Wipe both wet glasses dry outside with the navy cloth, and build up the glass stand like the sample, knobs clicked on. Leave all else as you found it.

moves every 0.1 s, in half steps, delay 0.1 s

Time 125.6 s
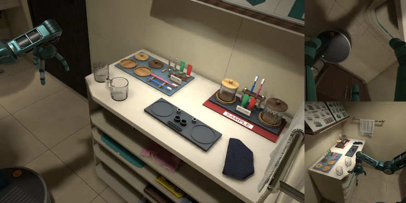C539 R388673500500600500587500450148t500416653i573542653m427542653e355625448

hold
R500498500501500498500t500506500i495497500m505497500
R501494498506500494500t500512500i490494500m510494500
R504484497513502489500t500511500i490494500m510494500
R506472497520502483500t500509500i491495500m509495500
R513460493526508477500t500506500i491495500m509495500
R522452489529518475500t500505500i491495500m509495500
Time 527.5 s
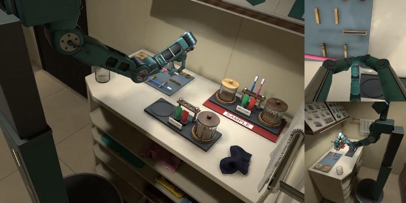C539 R541672526506599515540511409002t500495651i507504650m487507652e492647470

R503424453526486450500t500513492i484491489m521488486
R506434450524486446500
R509442447519484443500
R512448442512484442500
R511454436506484442500
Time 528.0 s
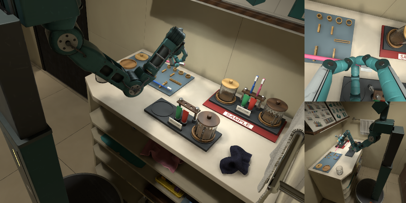C539 R543653514546581537556506417002t500495650i507504650m487507652e486658459

R513460432502486441500
R514466430495488439500
R516476429489492439500t500510494i487493492m518490489
R516482429486496439500t500508496i490494494m515491492
R517488428480498440500
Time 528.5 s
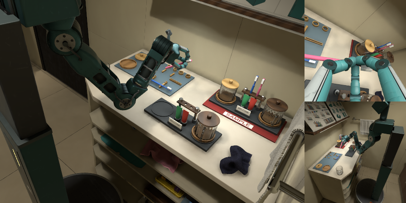C539 R548643496577548542559472424002t500495650i507504650m487507652e477667447

R517494425475502443500
R517500422469504445500t500508495m515491491
R518504420465506450500
R520508422461508460500
R518514429460510473500
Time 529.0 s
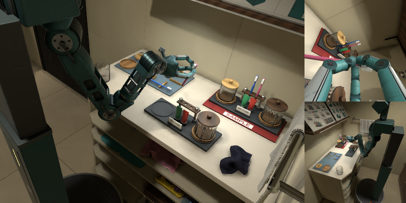C539 R553642475593515532533430437002t500495651i507504650m487507652e464674440

R514518445467508482500t500509495i489494493m516491490
R509522464479506488500
R505518480489504492500t500508495i490494493m515491491
R501512493
R500506500499502499500
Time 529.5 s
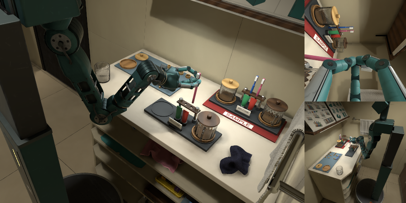C539 R555646464596508525520414452002t500495651i507504650m487507652e459675438

hold
hold
R500500500
hold
R500500500499500501500
R499500501493502504500
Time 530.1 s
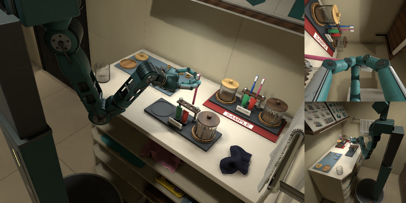C539 R555647464597509524520414453002t500495650i507504650m487507652e459675438

R500500503490504507500
R500502503489504509500
R501506501492504506500
R500508500
R499510499499500501500
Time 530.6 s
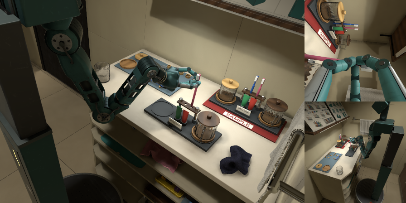C539 R556648464597515521523412459002t500495650i507504650m487507652e462674440

R499512499
R500512500
R501512501
R501512501
R500512500
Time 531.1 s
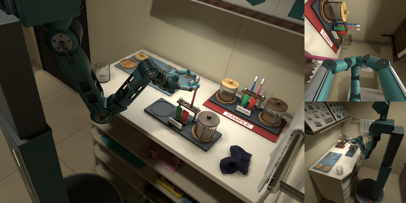C539 R556651464597516521523412459002t500495650i507504650m487507652e460675440

R499510499
R499510499
R500512500
R500512500
R500510500
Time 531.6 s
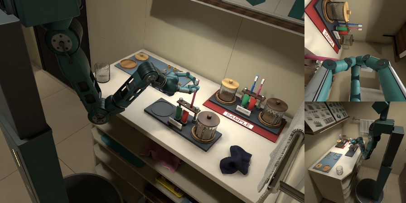C539 R555654464597516521523412459002t500495650i507504650m487507652e457676439

R500510500
R500512500
R500512500
R500512500
R500510500
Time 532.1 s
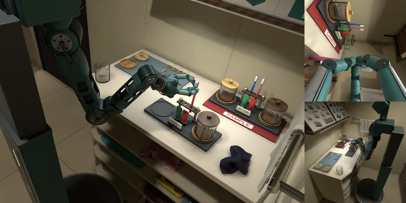C539 R555657464597516521523412459002t500495650i507504650m487507652e455676439

R500510500
R500510500
R500512500
R500512500
R500512500
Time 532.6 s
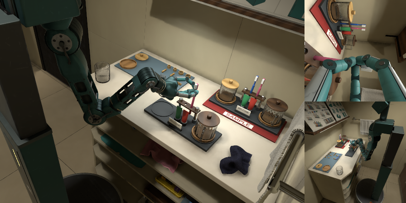C539 R556660464597516521523412459002t500495650i507504650m487507652e453677439

R500512500
R499512501
R499510501
R500510500
R500512500
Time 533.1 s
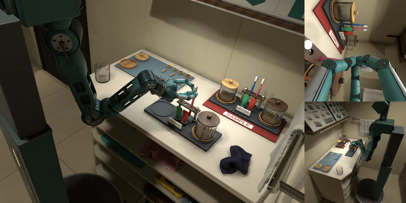C539 R555663464597516521523412459002t500495650i507504650m487507652e451677439

R500512500
R500510500
R500510500
R500512500
R500510500
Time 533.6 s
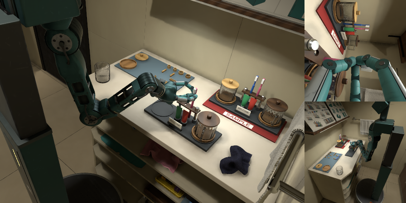C539 R555666464597516521523412459002t500495650i507504650m487507652e449678439

R500508500
R500506500
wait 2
Rt500508496i490494494
R497500500t500499499i498499498m507496495
Rt500482502i512507502m493504499
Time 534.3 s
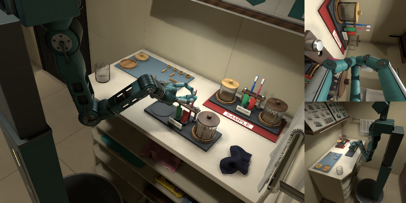C539 R555667464597516521523412459002t500495650i507504650m487507652e448678438

R497500500t500474502i522513503m483510501
Rt500473502i524514503m481511501
R497498500t500482500i516509501m486508501
Rt500492500i507504500m494503500
R497500500t500498500
